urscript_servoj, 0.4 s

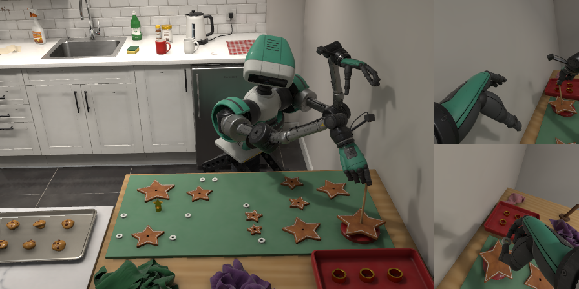R joints 110 22 -45 38 36 -81 58, 779 -303 220, 30 29 -91, 70 -71 1, 7, tips 18 32 106, 18 62 108, 6 44 68, -10 41 60, -21 40 54. L joints 95 -9 -16 102 10 -108 37, 546 4 391, 51 -38 -77, -84 -6 -53, 96, tips 15 12 123, 21 -106 124, 4 -106 125, -12 -107 122, -28 -104 102. Torso joints 167. Base. Camera 1372 -1542 1093, -63 60 -49, 70 71 -3
servoj([1.9179, 0.3763, -0.7866, 0.6565, 0.6295, -1.4196, 1.0068]) # right
rq_move(237) # right
set_thumb([0.018, 0.032, 0.106]) # right
set_index([0.018, 0.062, 0.108]) # right
set_middle([0.006, 0.044, 0.068]) # right
set_ring([-0.010, 0.041, 0.060]) # right
set_little([-0.021, 0.040, 0.054]) # right
servoj([1.6495, -0.1522, -0.2776, 1.7718, 0.1676, -1.8853, 0.6504]) # left
rq_move(0) # left
set_thumb([0.015, 0.012, 0.123]) # left
set_index([0.021, -0.106, 0.124]) # left
set_middle([0.004, -0.106, 0.125]) # left
set_ring([-0.012, -0.107, 0.122]) # left
set_little([-0.028, -0.104, 0.102]) # left
set_torso([0.167])
set_base([0.000, 0.000, 0.0000])

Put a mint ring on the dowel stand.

servoj([1.8724, 0.4006, -0.7812, 0.7163, 0.6288, -1.4200, 1.0283]) # right
rq_move(248) # right
set_thumb([0.018, 0.034, 0.105]) # right
set_index([0.019, 0.059, 0.106]) # right
servoj([1.6494, -0.1524, -0.2778, 1.7708, 0.1675, -1.8845, 0.6505]) # left
set_base([0.000, 0.000, -0.0001])
